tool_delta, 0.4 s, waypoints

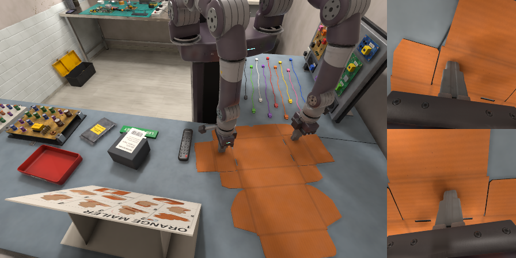R 112 644 453, 0 100 0, -19 0 98, 0. L 449 644 514, 0 100 0, 19 0 -98, 0. Base. Camera 659, -1 75 66, 100 2 0

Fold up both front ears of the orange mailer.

R504491487501500498501 L498490488501500498500 B500500500
